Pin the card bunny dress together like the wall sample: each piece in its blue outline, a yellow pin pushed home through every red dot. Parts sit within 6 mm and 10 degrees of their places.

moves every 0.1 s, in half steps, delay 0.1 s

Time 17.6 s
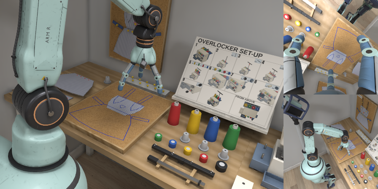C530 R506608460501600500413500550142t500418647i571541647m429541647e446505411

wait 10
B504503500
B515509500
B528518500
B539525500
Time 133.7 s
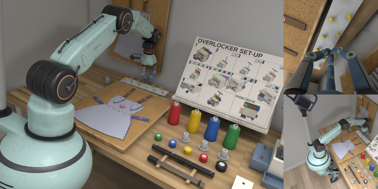C530 R517657577502600503552496585005t500491647i510506646m491505646e477562504

R500508500
R500516500
R500518500
R500516500
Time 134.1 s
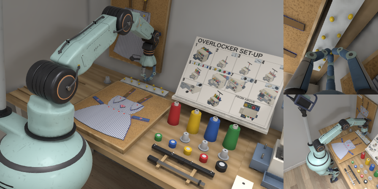C530 R517659577502600503552496585005t500491647i510506646m491505646e477564505

hold
hold
hold
R500502497
hold
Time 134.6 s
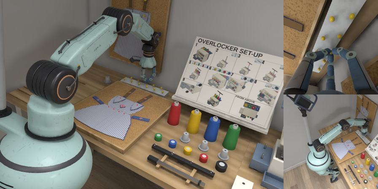C530 R517661577502600503552496585005t500491647i510506646m491505646e477564505

hold
hold
R500502500
hold
R500504500
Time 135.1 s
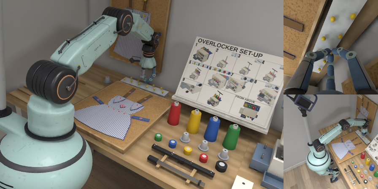C530 R517661577502600503552496585005t500491647i510506646m491505646e477564505

hold
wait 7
R500502503
Rt500509496i490492494m511494493
hold
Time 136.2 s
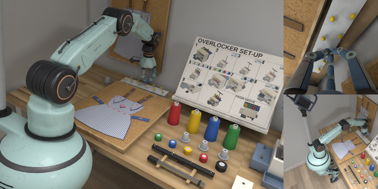C530 R517661577502600503552496585005t500491647i510506646m491505646e477564505

hold
hold
R500502500
R500506500
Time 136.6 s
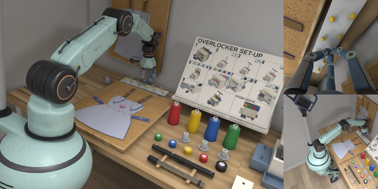C530 R517661577502600503552496585005t500491647i511505646m491505646e477565505

R500508500
R500508500
R500506500
R500504500
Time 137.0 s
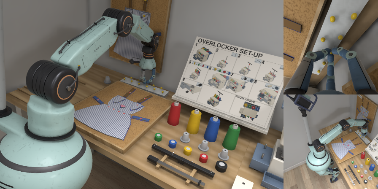C530 R517663577502600503552497585005t500491647i511505646m491505646e478565505

R500504500
R500502500t500507497i492495496m508496496
Rt500503499i497498499m503499499
Rt500499500i501501500m499501500
